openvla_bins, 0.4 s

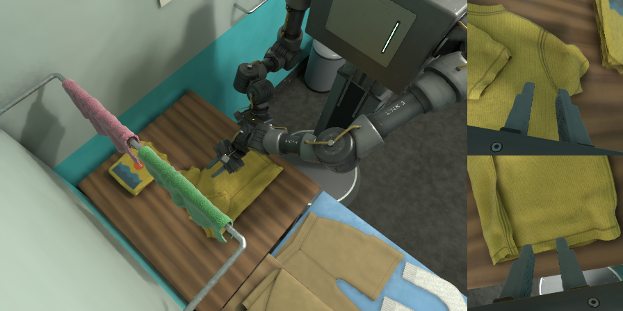R 85 -52 1209, -4 81 59, -64 -47 60, 26. L -77 55 1149, -63 55 55, -54 -82 20, 26. Base. Camera 1882, -2 -46 -89

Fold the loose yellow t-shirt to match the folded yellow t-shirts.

128 127 128 129 129 130 61 128 128 128 128 128 128 60 128 128 97
